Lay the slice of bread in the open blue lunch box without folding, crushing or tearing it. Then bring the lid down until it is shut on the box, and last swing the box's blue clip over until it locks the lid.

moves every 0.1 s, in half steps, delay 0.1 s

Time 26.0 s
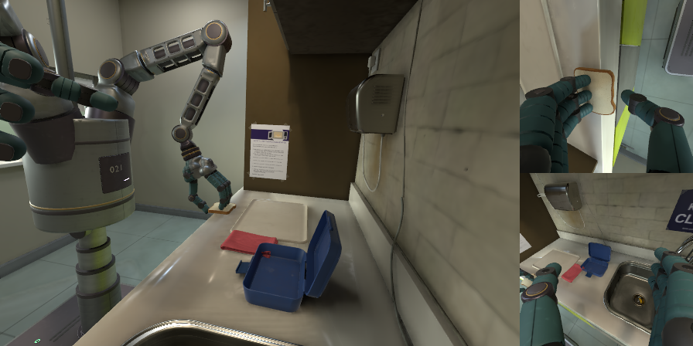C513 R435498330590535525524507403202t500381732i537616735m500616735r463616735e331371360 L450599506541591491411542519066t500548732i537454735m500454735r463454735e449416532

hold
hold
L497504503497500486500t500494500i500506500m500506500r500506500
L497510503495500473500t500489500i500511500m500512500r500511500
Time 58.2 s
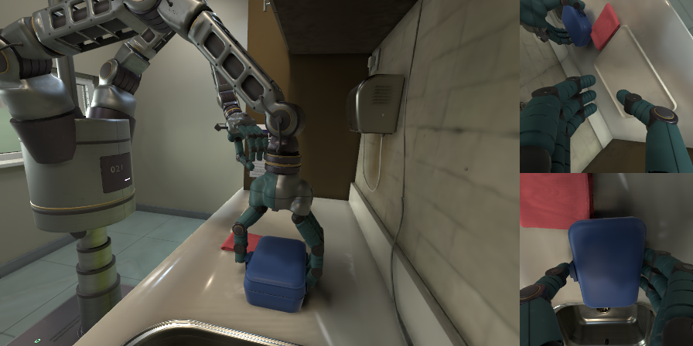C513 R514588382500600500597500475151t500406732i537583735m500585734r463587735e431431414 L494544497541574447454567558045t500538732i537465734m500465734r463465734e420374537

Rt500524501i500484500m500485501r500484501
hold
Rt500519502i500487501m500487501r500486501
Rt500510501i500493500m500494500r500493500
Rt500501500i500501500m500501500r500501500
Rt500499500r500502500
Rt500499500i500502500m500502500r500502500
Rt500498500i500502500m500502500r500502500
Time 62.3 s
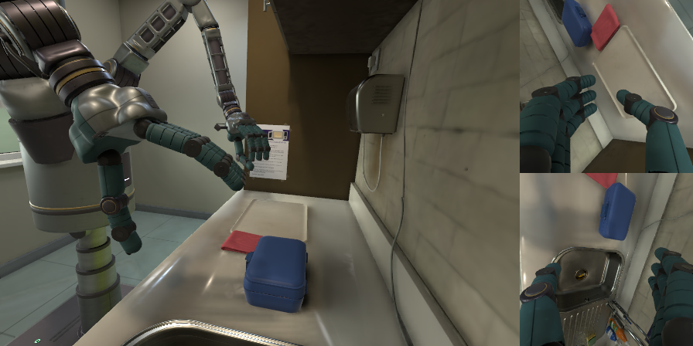C513 R465542351558581502581442505202t500381732i537617735m500617735r463617735e347382353 L494544497541574447454567559045t500538732i537465734m500465734r463465734e420374537

hold
hold
hold
R496496504
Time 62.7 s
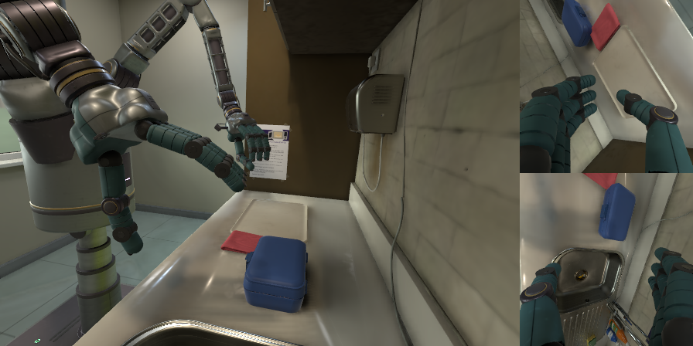C513 R465542351558581502581442504202t500381732i537617735m500617735r463617735e346382352 L494544497541574447454567559045t500538732i537465734m500465734r463465734e420374537

hold
R499496504
hold
hold
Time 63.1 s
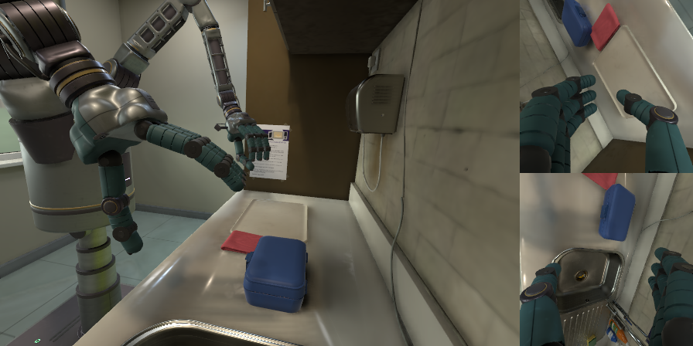C513 R465542352558581502581442504202t500381732i537617735m500617735r463617735e346382352 L494544497541574447454567559045t500538732i537465734m500465734r463465734e420374537

hold
hold
hold
hold
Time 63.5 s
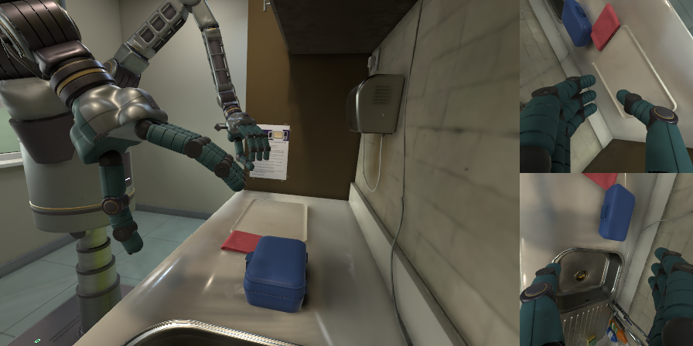C513 R465542352558581502581442504202t500381732i537617735m500617735r463617735e346382352 L494544497541574447454567559045t500538732i537465734m500465734r463465734e420374537

hold
hold
hold
hold
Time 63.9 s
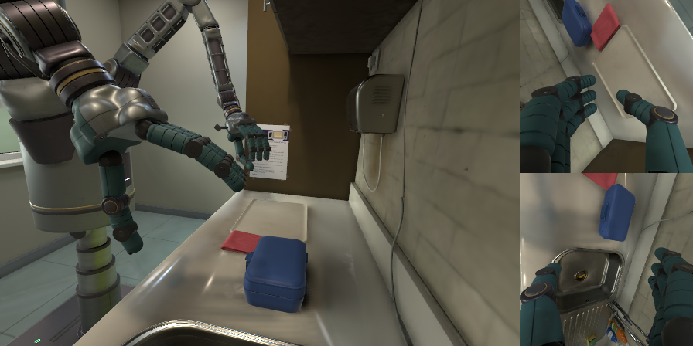C513 R465542352558581502581442504202t500381732i537617735m500617735r463617735e346382352 L494544497541574447454567559045t500538732i537465734m500465734r463465734e420374537

done
